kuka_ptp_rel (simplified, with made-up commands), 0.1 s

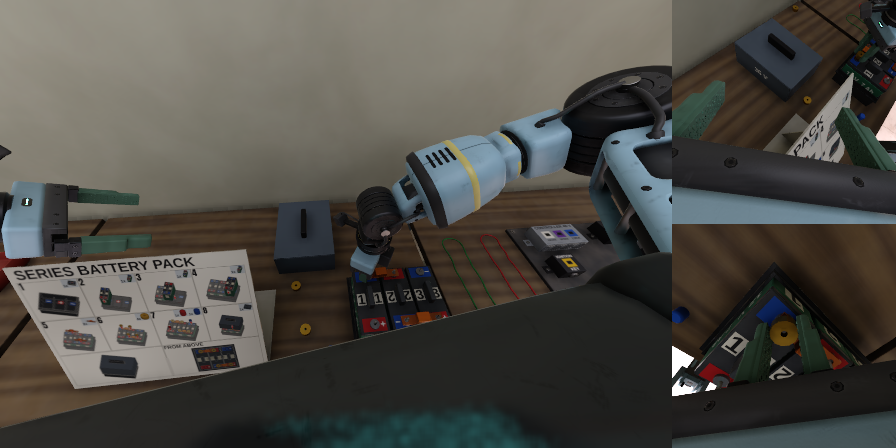R joints 117 33 -125 120 -94 61 35, 372 -149 125, 1 0 -100, 76 -65 1, 26. L joints 48 68 -19 118 -74 64 -29, 446 259 335, 36 -74 -57, -90 -43 -1, 110. Torso joints 493. Base. Camera 123 -17 614, 64 -14 -75, -22 -98 0

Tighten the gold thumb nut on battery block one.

R: GRIP(0.0)
